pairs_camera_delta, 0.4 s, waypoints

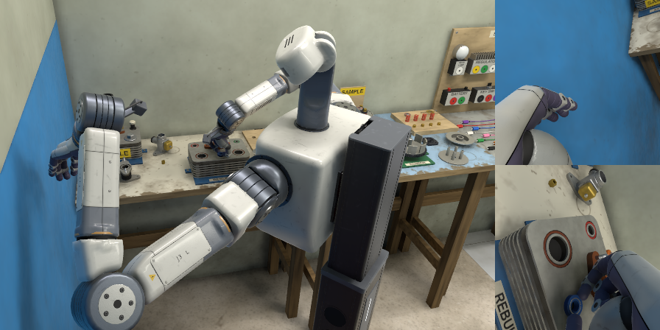R -87 -37 1600, 26 72 64, -71 -31 63, 8, tips 18 30 106, 18 63 108, 7 44 65, -10 42 57, -22 41 52. L -338 35 963, -3 85 52, 79 34 -51, 96, tips 15 12 123, 21 -106 124, 4 -106 125, -13 -107 122, -28 -104 102. Base. Camera 879, 3 -86 -52

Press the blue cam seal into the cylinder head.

R: position x=-2 y=+1 z=-2 rotation rx=-0.2 ry=+0.1 rz=-0.4 grip=-4 thumb thumb_x=-1 thumb_y=+2 thumb_z=-2 index index_x=+0 index_y=-4 index_z=-1 middle middle_x=+0 middle_y=+0 middle_z=+0 ring ring_x=+0 ring_y=+0 ring_z=+0 little little_x=+0 little_y=+0 little_z=+0 | L: position x=-1 y=+0 z=+0 | base forward=+0 left=+0 turn_left=+0.0
